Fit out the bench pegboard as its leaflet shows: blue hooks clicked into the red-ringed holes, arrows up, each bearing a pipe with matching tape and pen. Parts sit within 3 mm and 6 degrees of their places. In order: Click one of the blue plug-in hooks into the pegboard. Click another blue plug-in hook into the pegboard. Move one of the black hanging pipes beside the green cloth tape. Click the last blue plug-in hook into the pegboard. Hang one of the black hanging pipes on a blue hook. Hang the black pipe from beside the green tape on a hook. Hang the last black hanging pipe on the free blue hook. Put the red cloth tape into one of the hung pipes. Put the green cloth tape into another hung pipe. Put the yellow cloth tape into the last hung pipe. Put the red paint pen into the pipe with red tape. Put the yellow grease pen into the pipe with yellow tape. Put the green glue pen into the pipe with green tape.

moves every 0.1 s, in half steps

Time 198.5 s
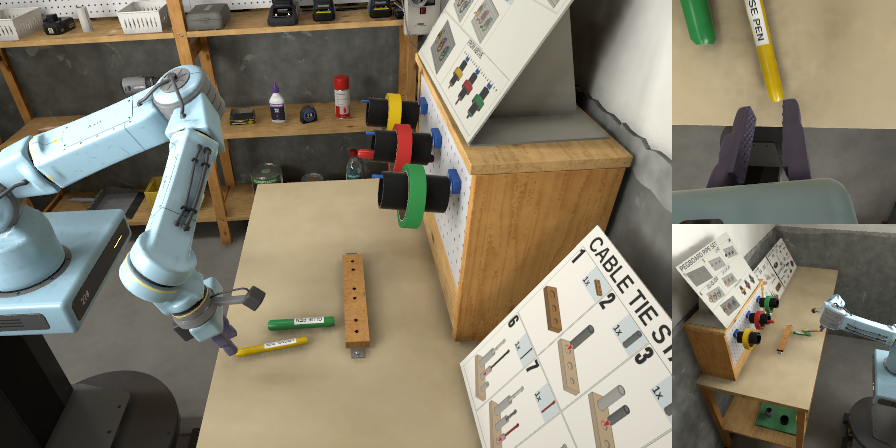C535 R451654387534594507519501402025e433576459

R508524500
R504518501
R504512501
hold
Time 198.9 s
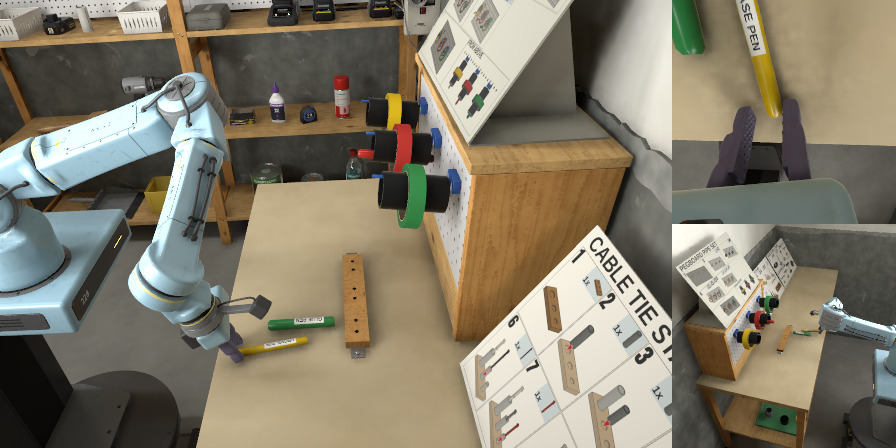C535 R452658388534594507519501402025e433578458

R500502502
R500500502500498500474
R501500504
hold
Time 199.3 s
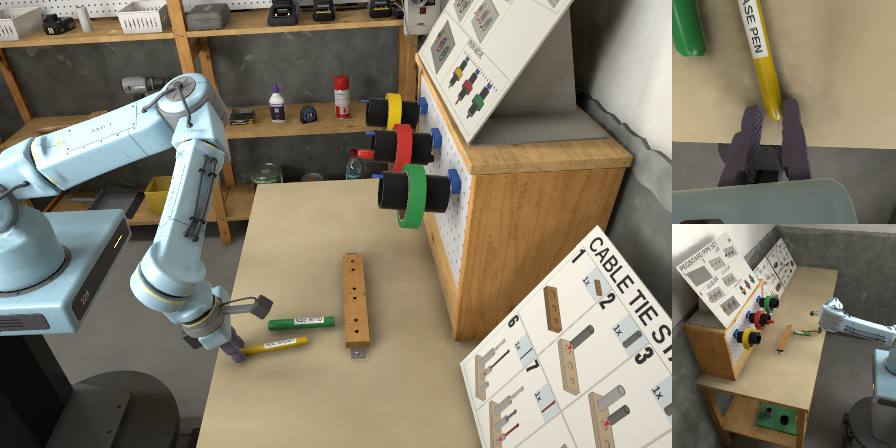C535 R453658388534594508520501402013e433579459

hold
hold
R500488500
R500476502e495488507
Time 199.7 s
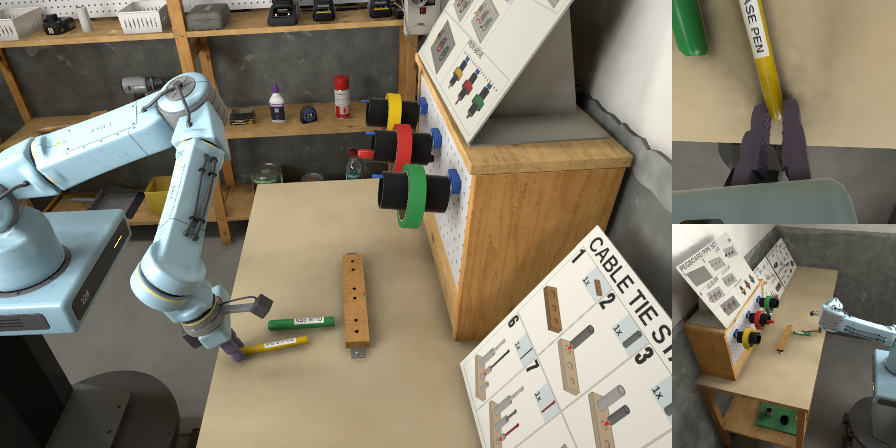C535 R453657388534594508520501402011e433578459

R500462508e491478514
R502452520e484468520
R507444539504502501500e476456538
R510440561507506505500e467452552
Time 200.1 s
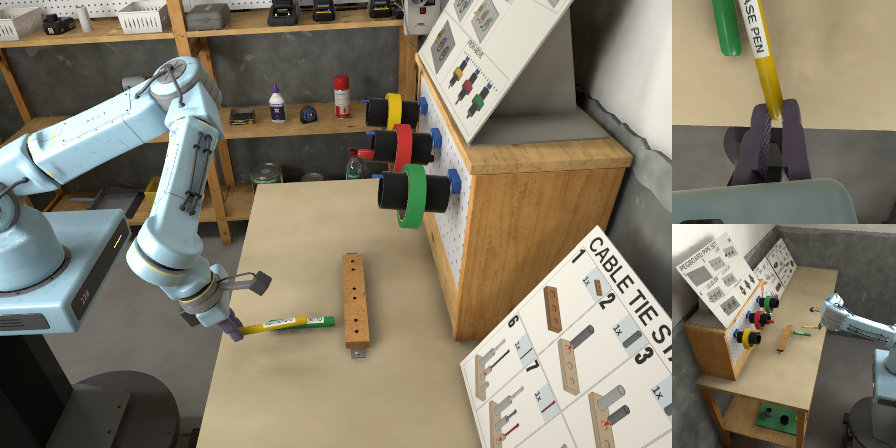C535 R453647393534594508520502402011e430571464

R511440579507506505500e457450565
R513442585507506505500e452452568
R516442591507506505500e448454569
R516446591507504503500e447458565
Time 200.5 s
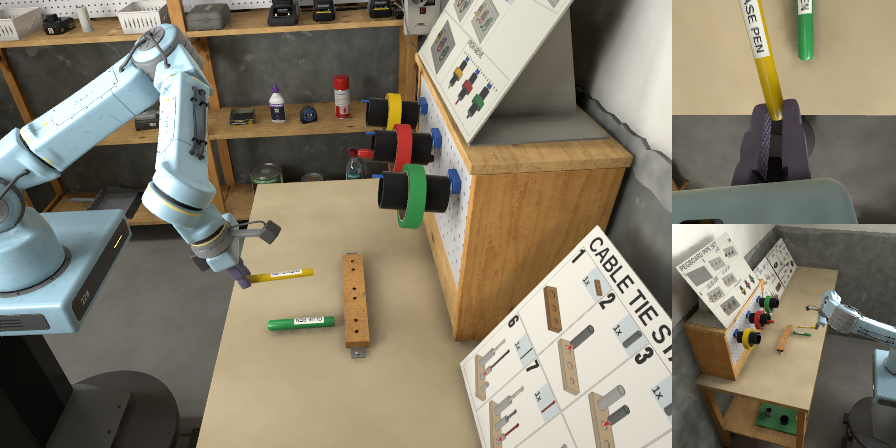C535 R456635411531594512515508401011e420561478

R516448593507504503500e444462562
R517450595507506503500
R519452594505506505500
R519450596505504505500
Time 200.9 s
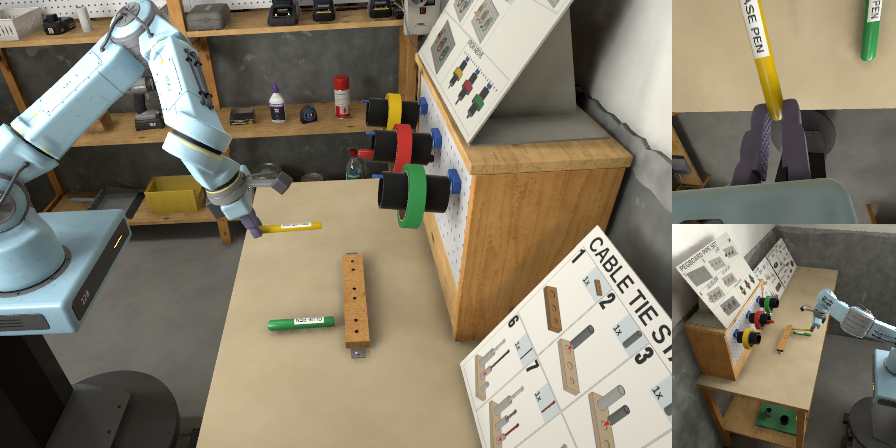C535 R460624431529595515510512401011e407553491

R519450594505504503500e446476543
R519452596507504503500e449480538
R522454598507504503500e452482531
R524454597507504503500e455482526
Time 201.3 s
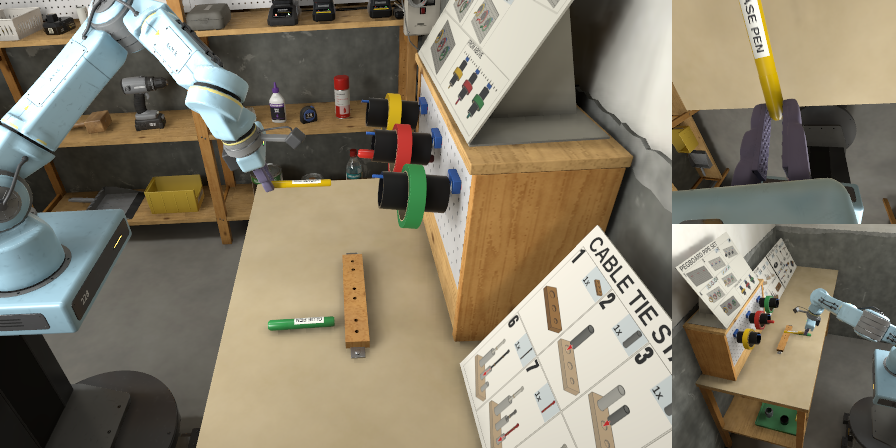C535 R464613452527595518507517402011e396548500

R523454595507504505500e461484519
R526456597507506505500
R528458596505506505500
R529458592505504503500
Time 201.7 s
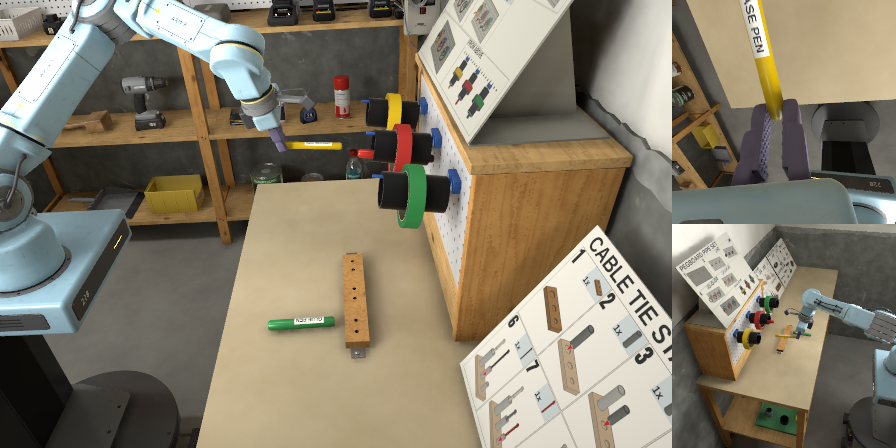C535 R470603473524595521502521402011e388545503

R520472561505502503500
R511486532504502501500
R511490522
R518486533502502502500
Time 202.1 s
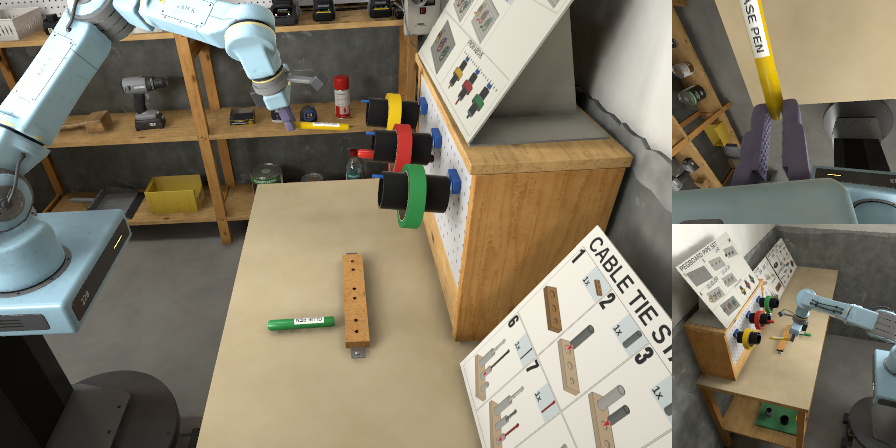C535 R473599482523595523500524403011e387544503

R530486541503504503500
R538486541505504503500e525512494
R526492527
R508498510
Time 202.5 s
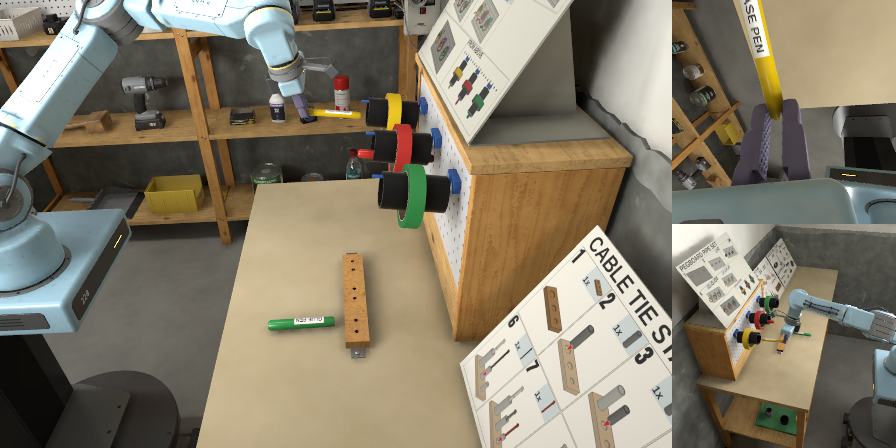C535 R479596490521595524498526403011e391546502

hold
hold
R512506499500500502500
R526510498
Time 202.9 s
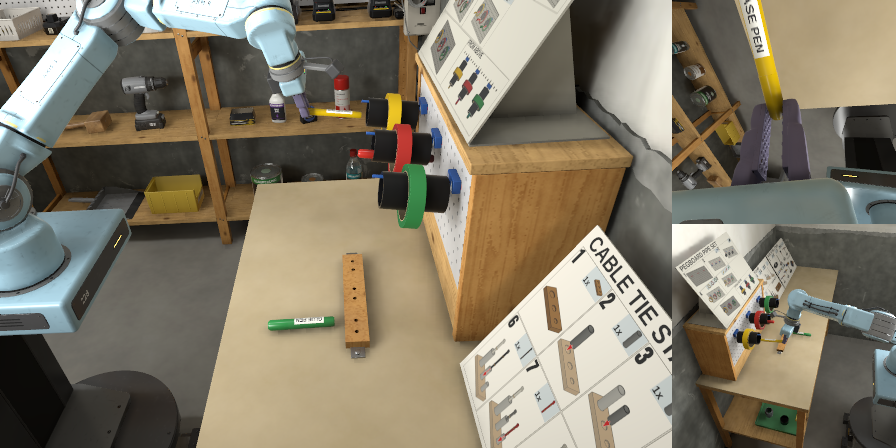C535 R480596490521594525498526403011e392546502

R547512498
R560510501
R568510501
R570510501
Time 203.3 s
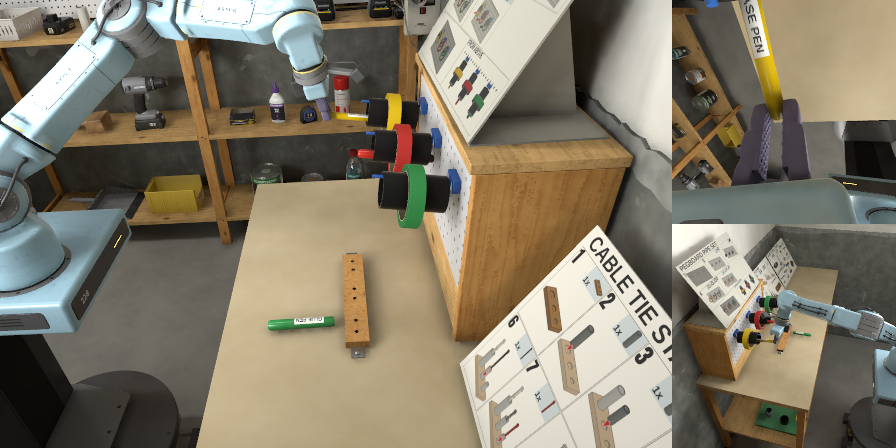C535 R492599490521595525497526403011e403551496

R568510501
R566512500
R549512499
R531510501
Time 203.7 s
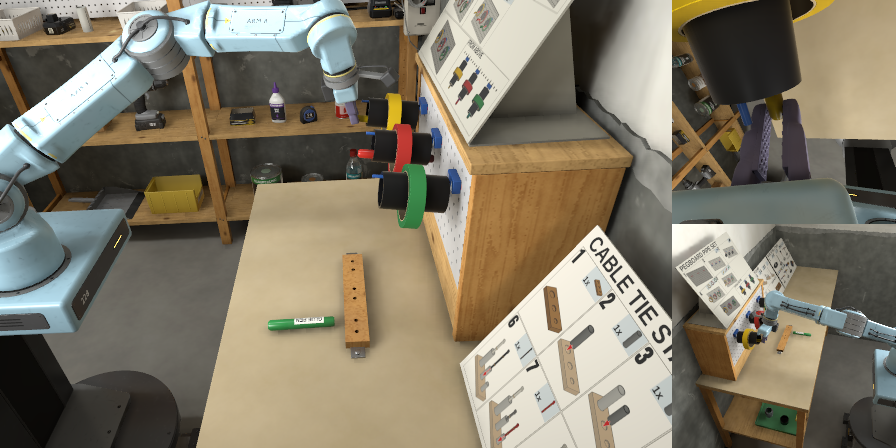C535 R505601490521595525497526403011e414559487

R517504502
R508502500
R504502499
R502504500
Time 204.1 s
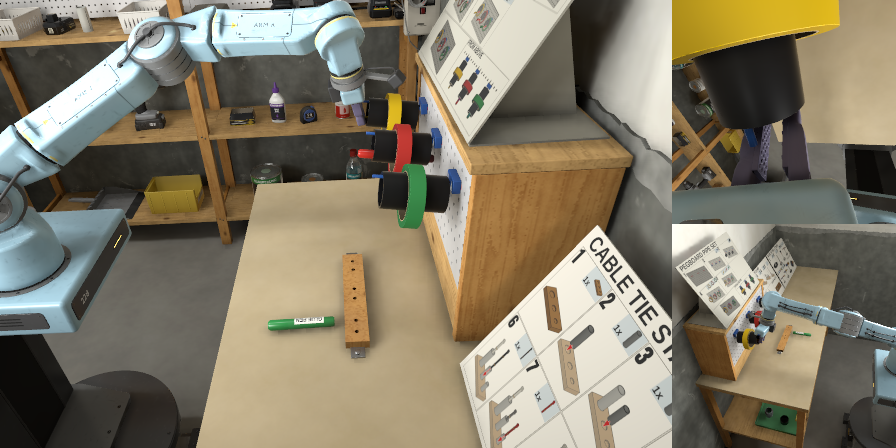C535 R508602490521595525497526403011e417561485

hold
R500502500500500500512
hold
hold
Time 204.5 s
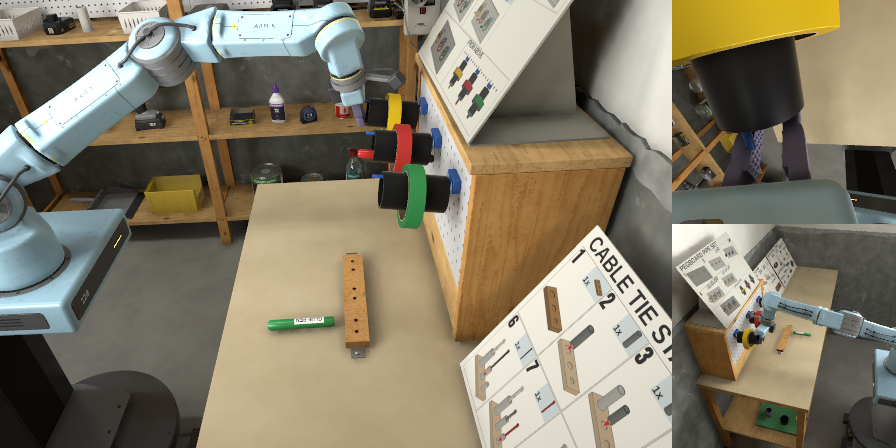C535 R508602490521594525498526403022e417561486

hold
hold
R500500498
R501500496
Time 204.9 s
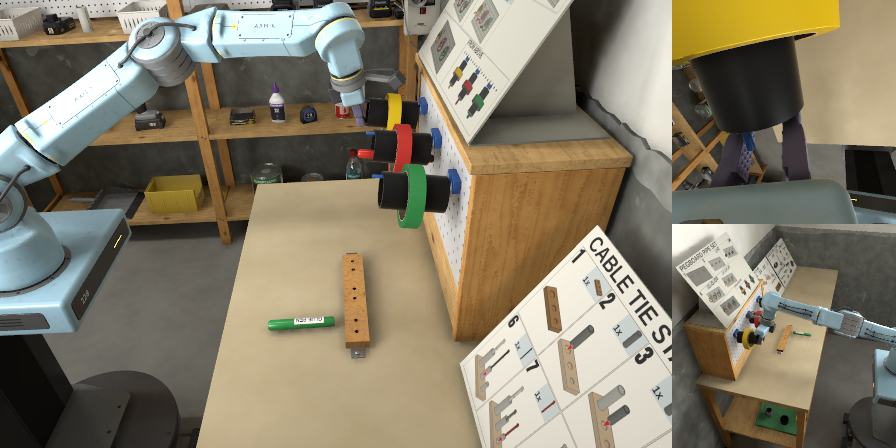C535 R508602490521595525498526403024e417561486

R501500496
hold
hold
hold
R497484495
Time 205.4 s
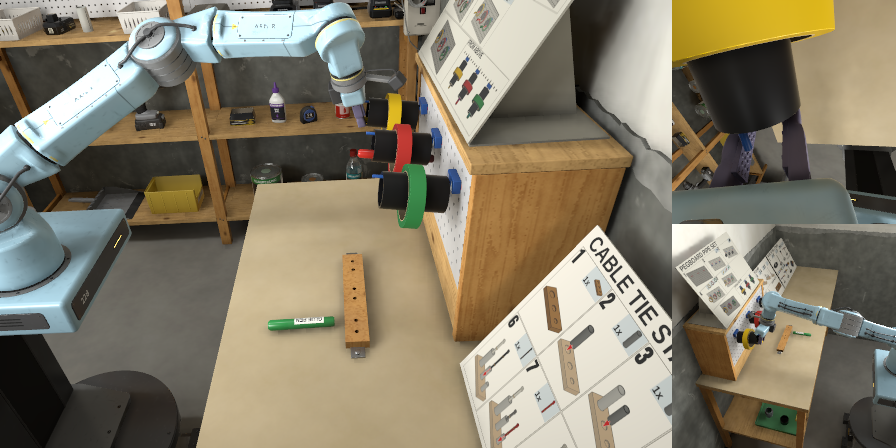C535 R508602490521595525498526403024e417561485

R492468490500502500500
R482462475502512502500
R473472463503526505500
R466488450508550508500e469474519
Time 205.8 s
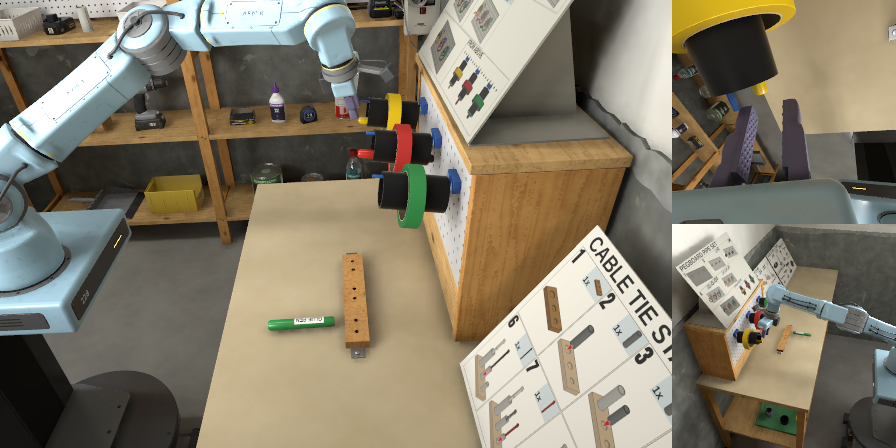C535 R503595483522595524483528405024e413555485

R463506443511572512505e467480528
R459522437513578511500e469484527
R456530432515578511500e471486525
R453534428514574509500
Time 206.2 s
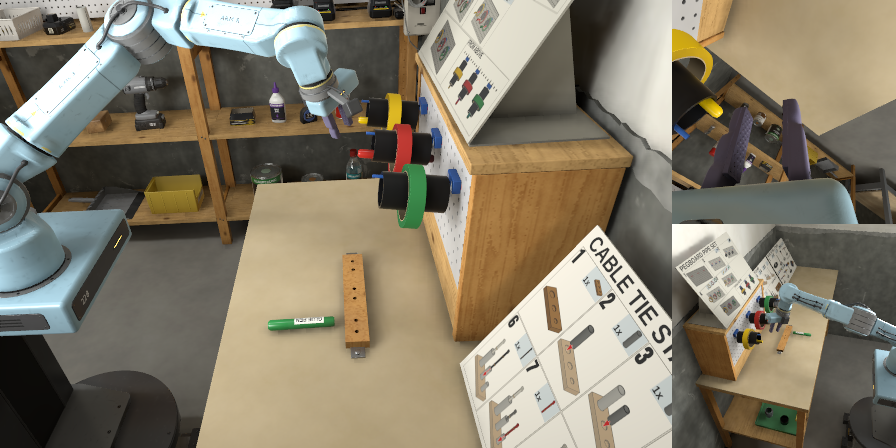C535 R494600470527594520433533434029e407552491

R452538425514572509500
R452542423514570507500
R453544424514568507500
R453546426516568507500e501504504
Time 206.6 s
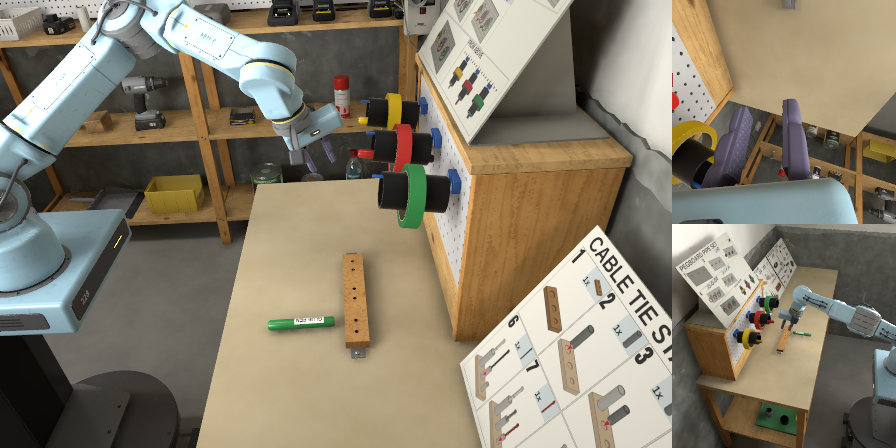C535 R484610453531594516408533481029e404550493

R454548422517570504500e506508501
R454550422517570504500e511508495
R452552425517568504500e515506486
R454554424519568504500e520508481
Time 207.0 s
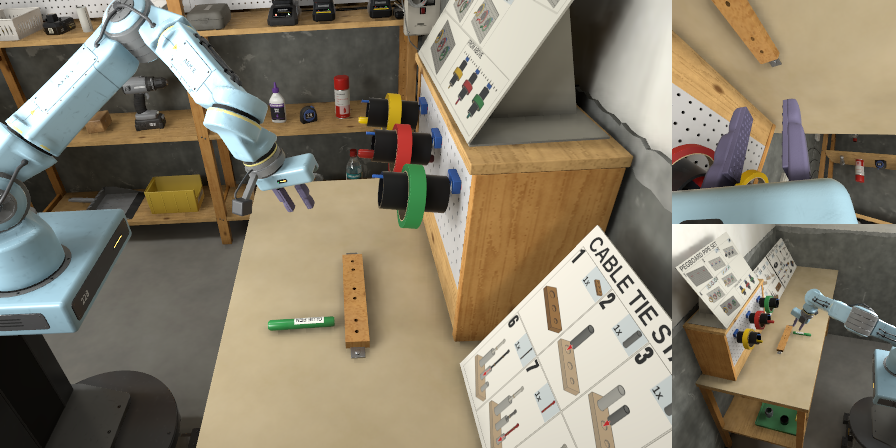C535 R474621437535593511411529535029e406551491

R455556426519568504500
R457556426519568502500
R457556428520568500500e529510465
R460558429522570499500e534514460
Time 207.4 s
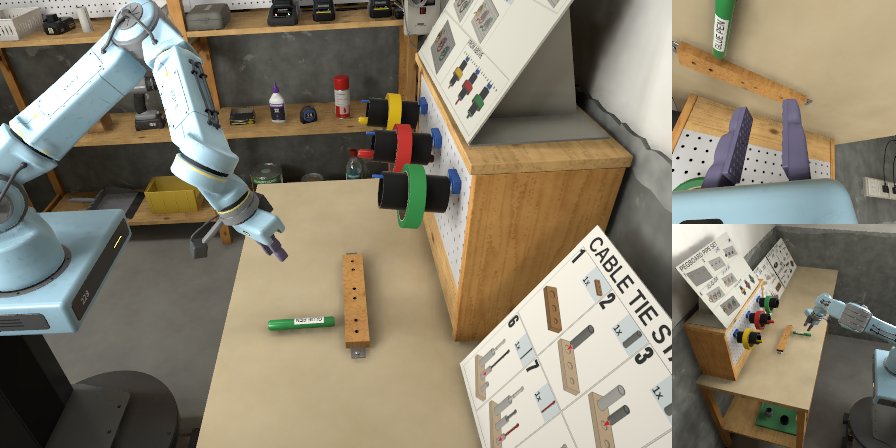C535 R464633421539592507441519578029e412553485

R465558434523566501500e536516457
R478540456515546501500
R489522478508524500500
R490516484506520499500
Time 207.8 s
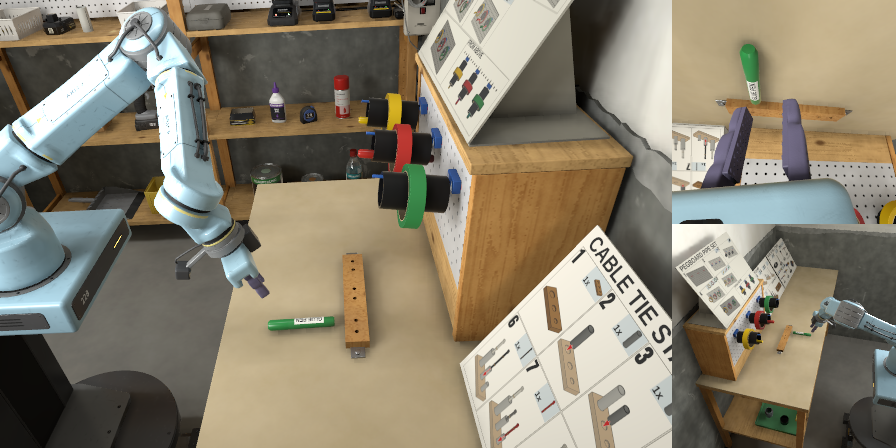C535 R460641412540591505468509594029e417555478

R491524477508526498500
R492536475514538499500
R496544474516544498500e523520472
R498530482510530500500e517518484
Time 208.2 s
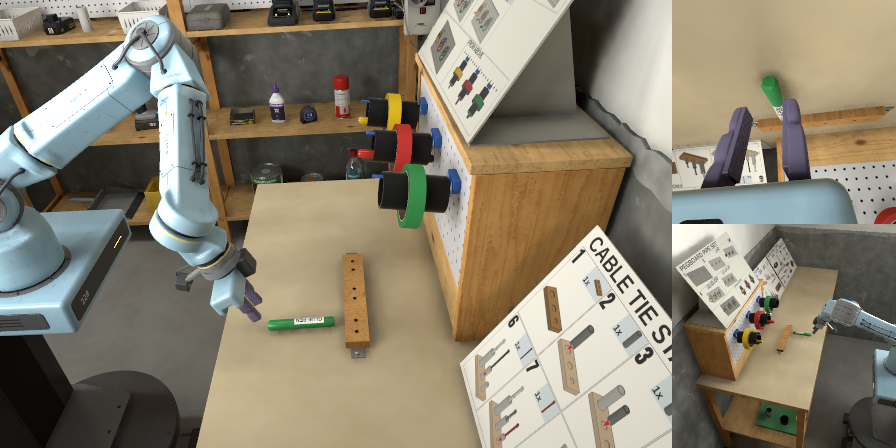C535 R459649407542591502495500600029e421558472

R499512496504510499500
hold
hold
R508512500
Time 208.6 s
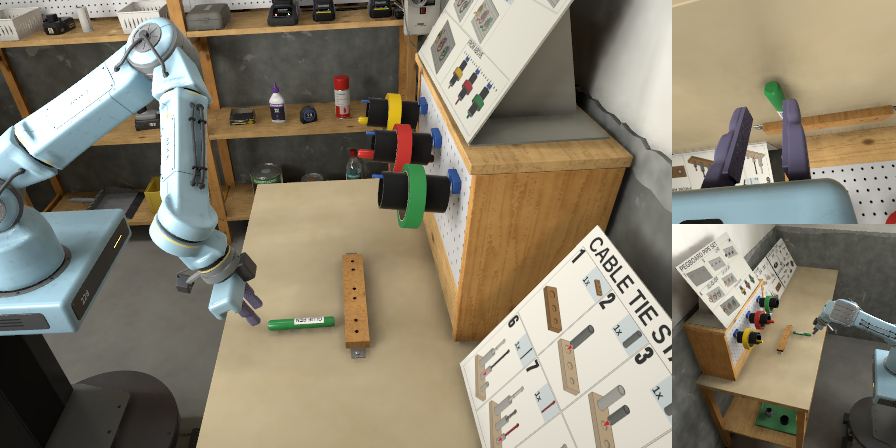C535 R459649407543590502496499600029e422558471

R514526499
R516532498
R512528499
R510522500
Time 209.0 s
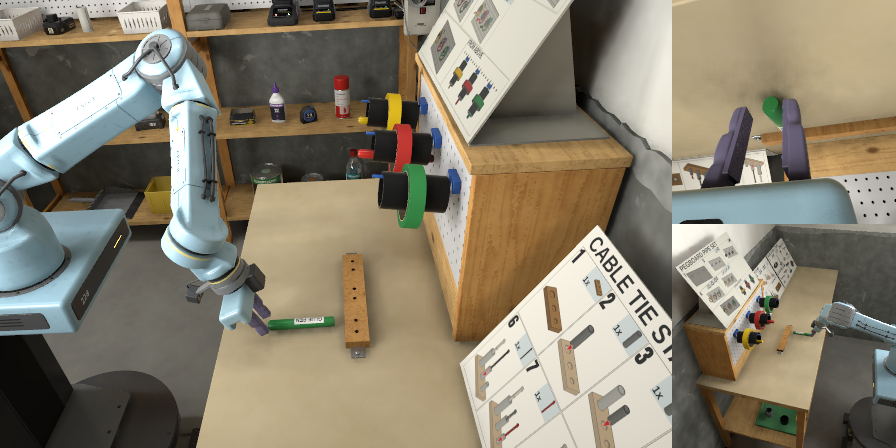C535 R462656407543590502496499600029e424563470

R509516502e509520502
R506510501
R502506500
R500504498
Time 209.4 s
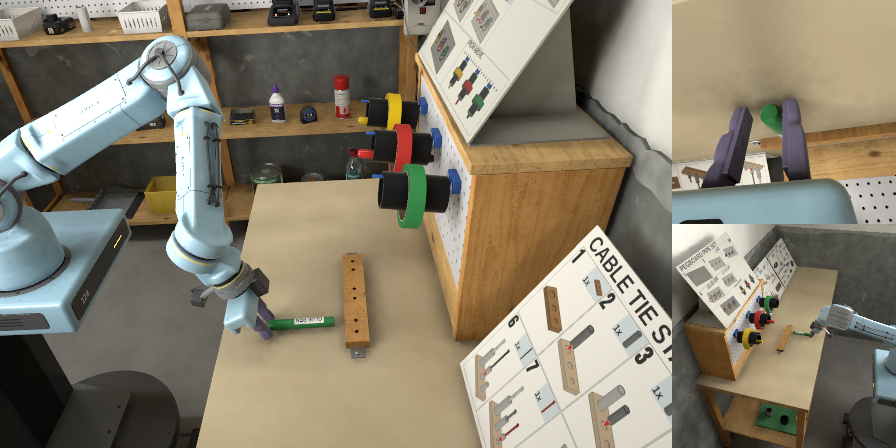C535 R463658407543590502496499600029e426566470

R500502498500500500471
R502500498
hold
R500500498
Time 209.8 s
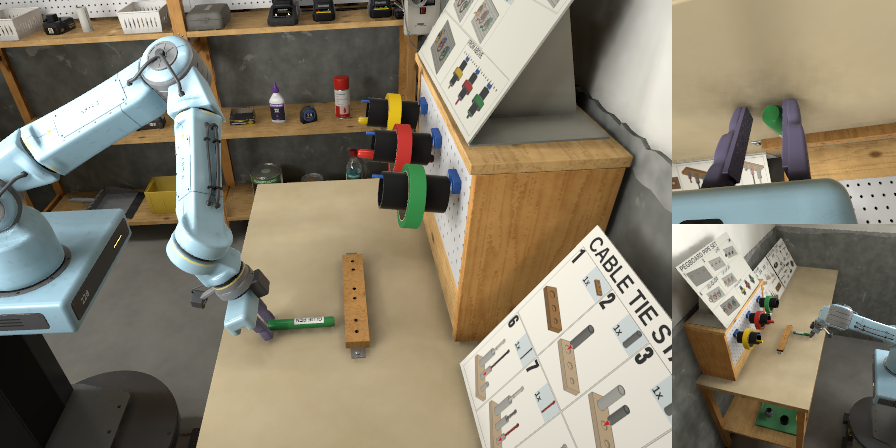C535 R463658406543590502496499600029e426566470

hold
hold
hold
hold
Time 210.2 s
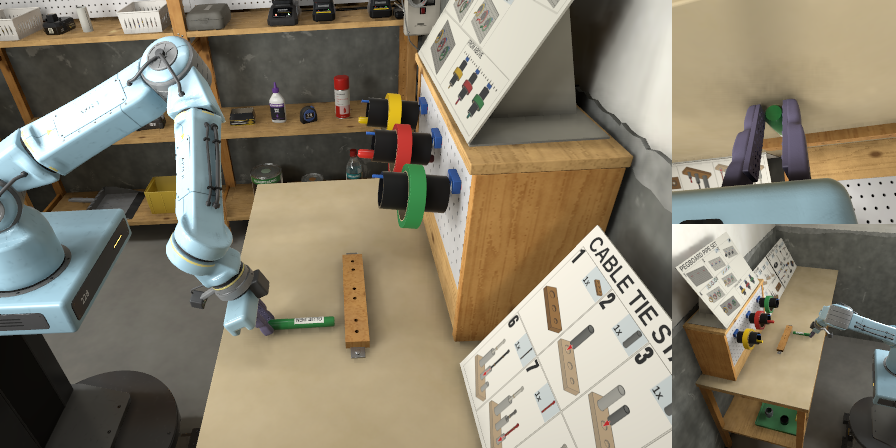C535 R463658406543590502496499600016e426566470

hold
R500488500
R500474500
R500458500
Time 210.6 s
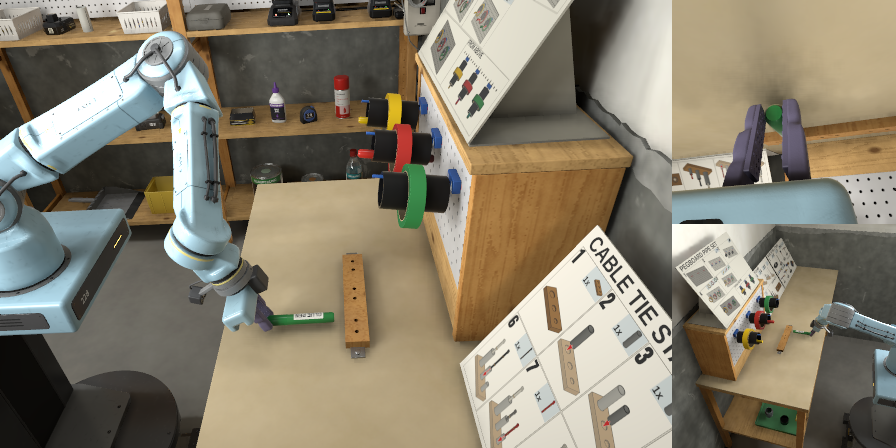C535 R463654406543590502496499600016e425564470

R503444503e477464509
R506428507501500504500e469456515
R507414513499502506500e461448517
R512404516499502506500e455444518
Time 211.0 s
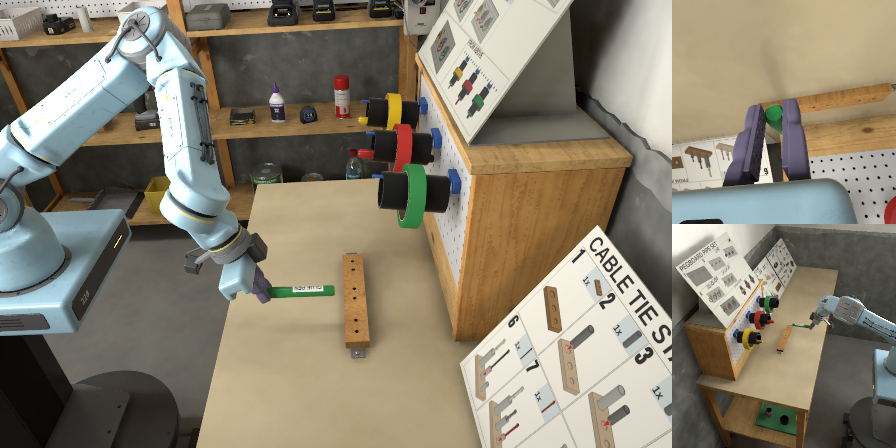C535 R464638408540592502497500600016e418554473

R515398519499500506500e454448516
R519398520502500508500e458454513
R521394522502502508500e461458511
R528398523500502508500e466466505
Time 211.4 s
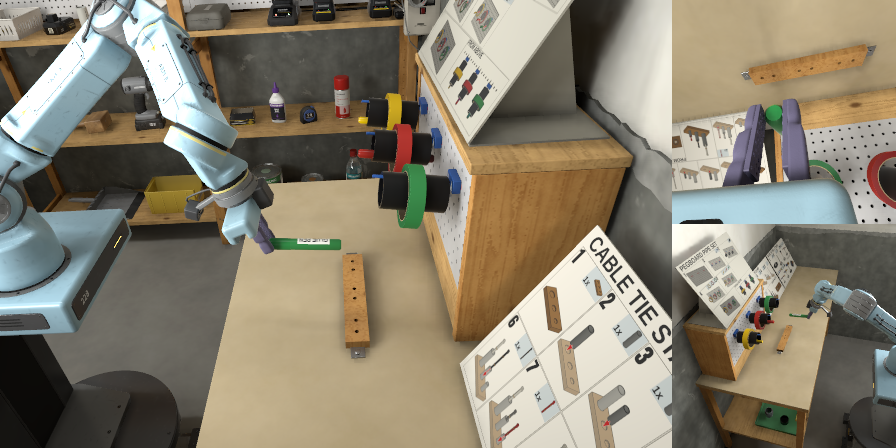C535 R468615412535594502498499600016e409544476

R529406522499502506500e473472500
R521436514501500504500e485484497
R512468508500500502500e495492497
R514478507500500502500e499496496
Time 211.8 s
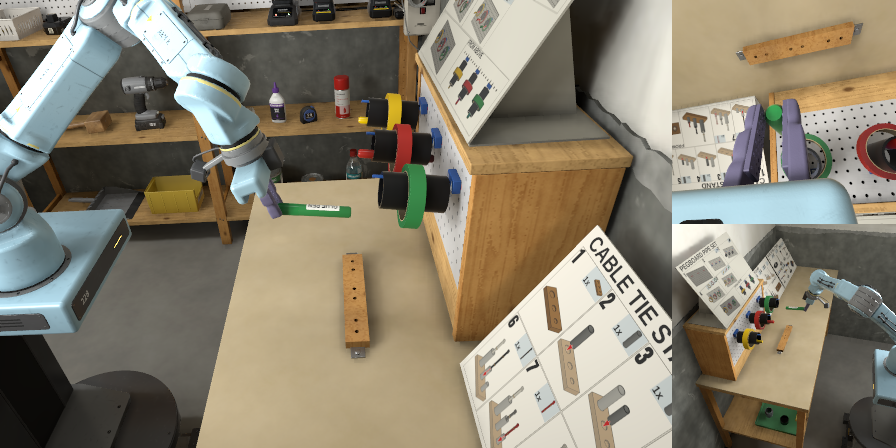C535 R472603415532595501499499600016e405540476

R521470510500500502500
R537466508501500504500
R547470508501500504500
R532484505
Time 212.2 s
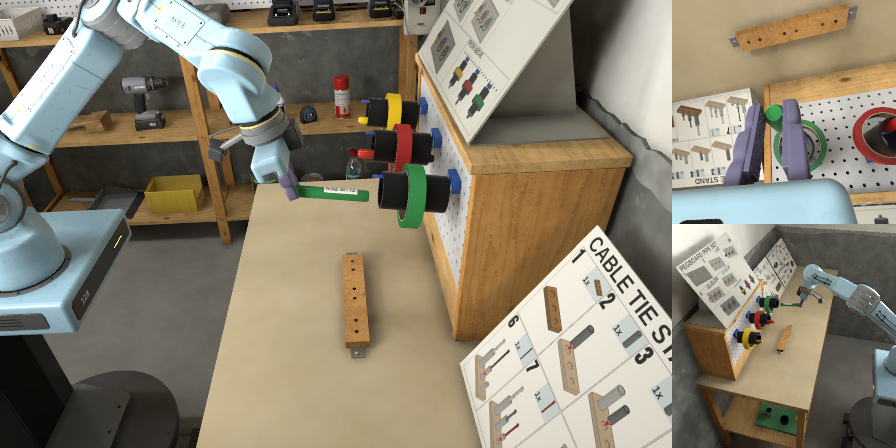C535 R480596417529596501499499600016e407540473

R511494504
hold
hold
R513504501
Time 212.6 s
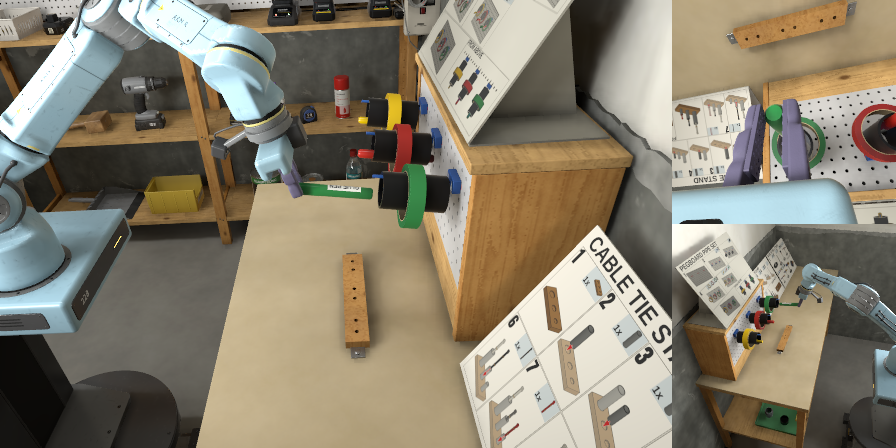C535 R481596417530595502499499600016e407540472

R527506500
R547510500
R562510501
R568510501
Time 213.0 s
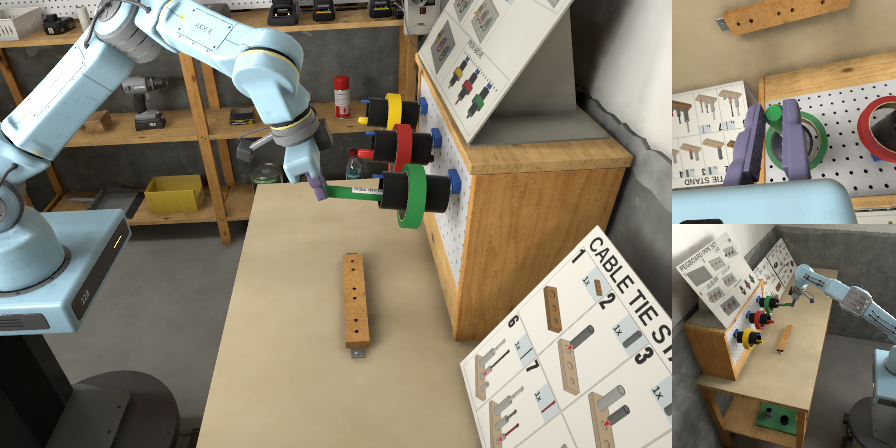C535 R492598417529596501499499600016e413545469

R568510501
R568512501
R564514500
R547512500
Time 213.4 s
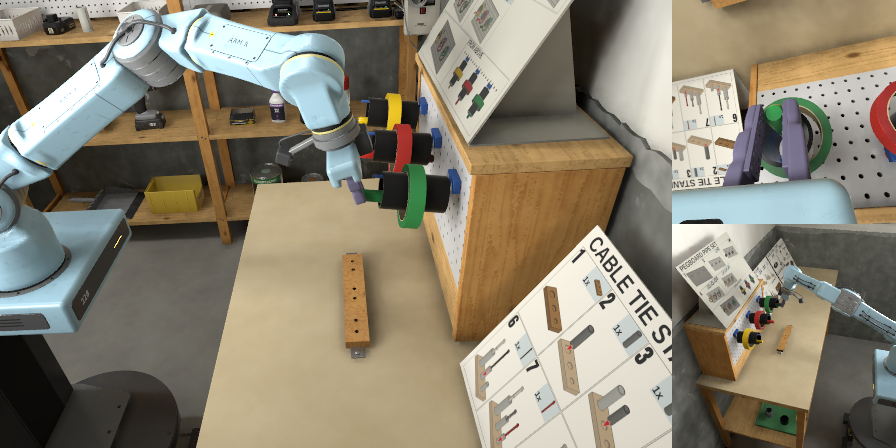C535 R506601417529596501499499600016e421553461

R527508500
R513502501
R508502500
hold
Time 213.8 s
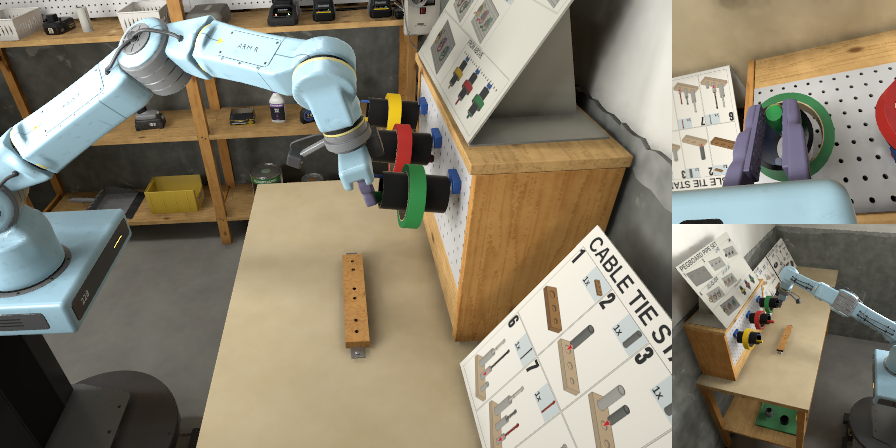C535 R509601417530595501499499600016e423556458

R502502500
R500502502
R500502502500500500513
hold
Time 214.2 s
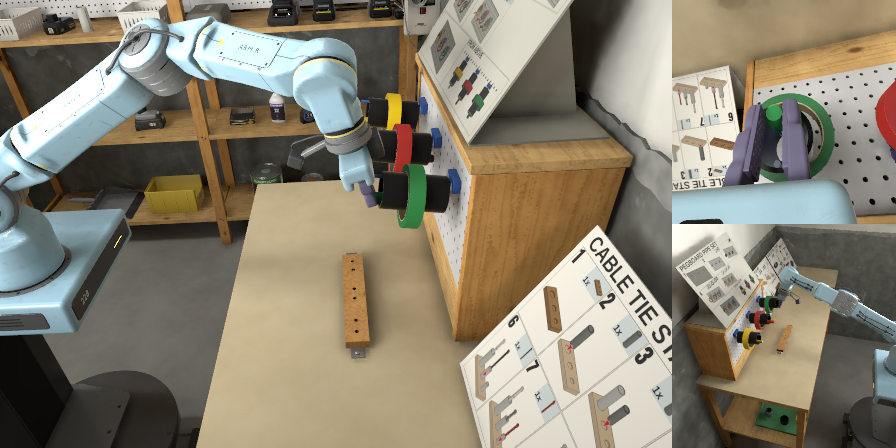C535 R509602418530595501499499600019e424556458

hold
hold
hold
R498500502
R499500504
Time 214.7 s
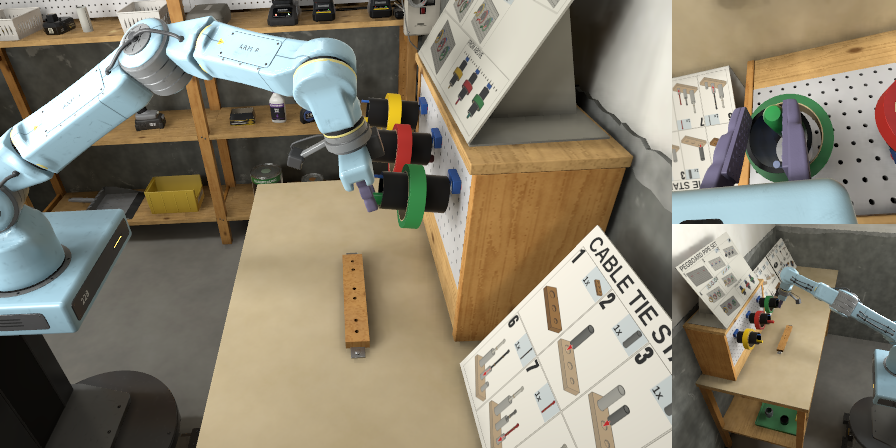C535 R508602418530595501499499600029e424556458

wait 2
R500500500
hold
R500498500
R496486499
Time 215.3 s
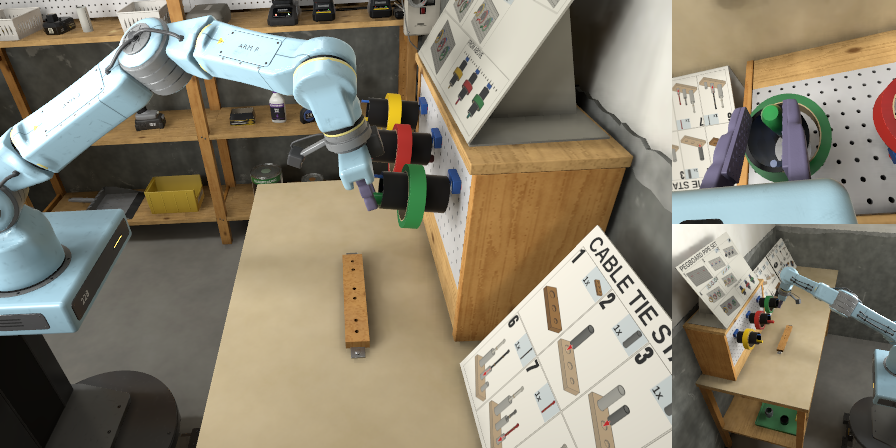C535 R508601418530595501499499600029e423556459

R490472500
R477460499
R463458500
R440470499e465462536
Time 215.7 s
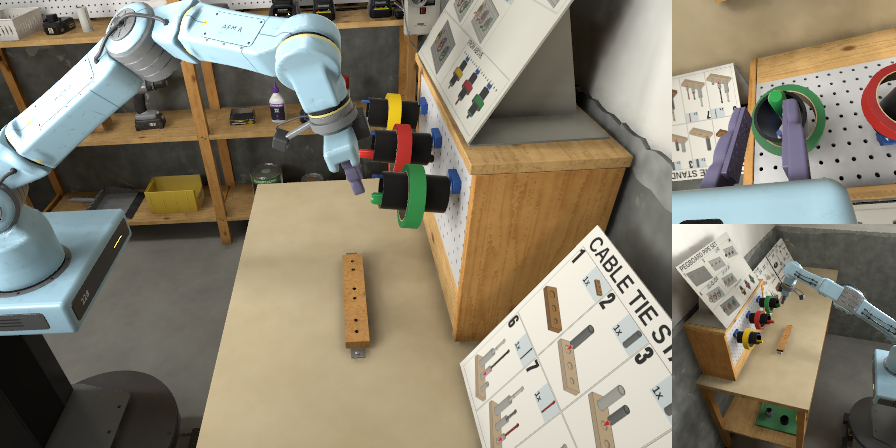C535 R502593418530595502499499600029e420550460

R422490499500500500540
R416510500500500500540
R420518499500500500540
R447518500498500502540
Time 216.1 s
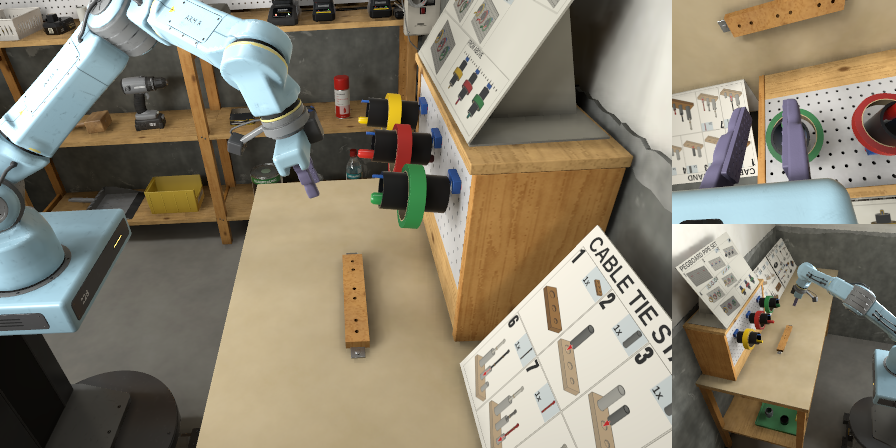C535 R485595418530595502499499600032e410542470

R471514500498500502540
R482516500500500500535
R477524499500500500500
R471536498
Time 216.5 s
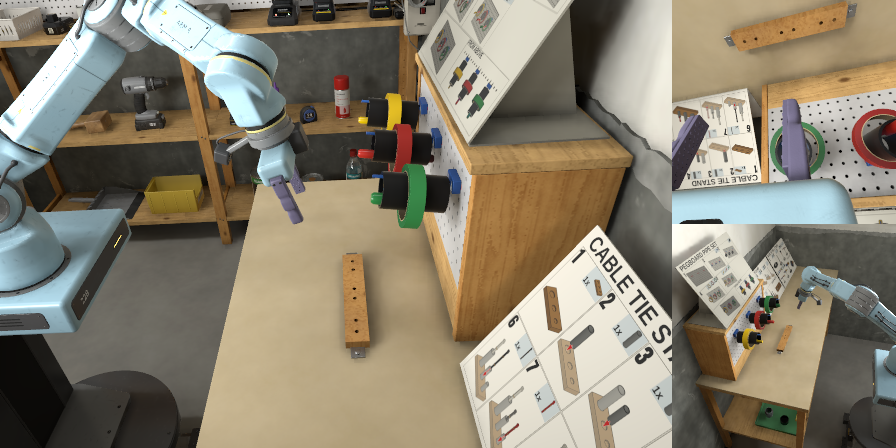C535 R480600418530595501499499600072e408541473

R469544499
R478528501
R492510502
hold
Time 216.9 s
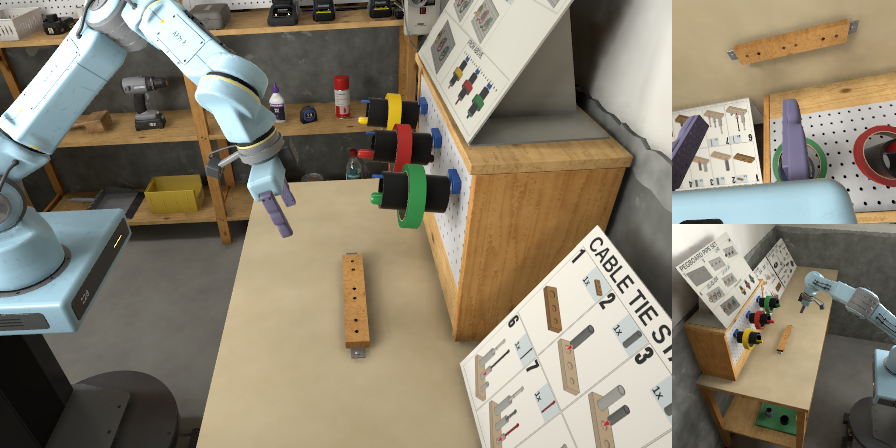C535 R477605418530595501499499600072e407542476

hold
hold
hold
hold
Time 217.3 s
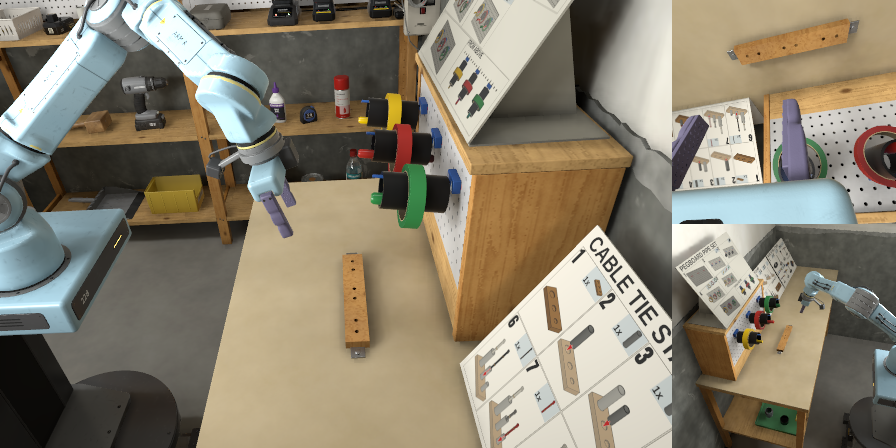C535 R477605418530595501499499600072e407542476

hold
hold
hold
